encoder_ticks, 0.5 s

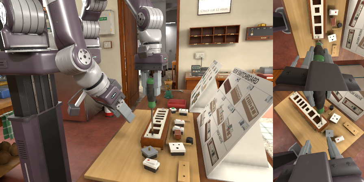R joints 25 4 87 76 79 38 -157, 374 -186 163, 32 52 -79, 85 -53 -1, 50. L joints -38 47 17 72 -2 43 115, 448 -107 220, 1 1 -100, 97 -24 1, 30. Torso joints 869. Base. Camera 551 -662 363, -26 93 -24, 96 26 -3
2332,2088,3035,2914,2949,2483,262,50,1618,2587,2242,2871,2031,2540,3354,30,869,0,0,2048

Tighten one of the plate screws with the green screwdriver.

2332,2091,3033,2912,2947,2483,264,50,1620,2583,2251,2877,2039,2516,2852,20,869,0,0,2048
